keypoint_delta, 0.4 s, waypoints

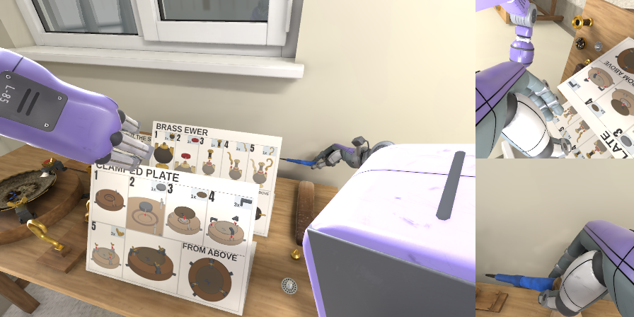R 262 430 584, -70 69 19, 26 -1 97, 8, tips 18 30 124, 16 61 126, 7 45 63, -10 43 56. L -159 152 242, -4 65 76, -94 -28 19, 32, tips 15 -24 124, 24 -70 126, 6 -71 126, -10 -40 66. Base. Head -45 35. Camera 568, 0 57 82, 100 0 0

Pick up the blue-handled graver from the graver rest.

R538426446502499507499500492t499522492i504477491m500499500r500499501 L495508524502497503508502496t500500500i500500499m500501500r500500501 B500500500 E500500
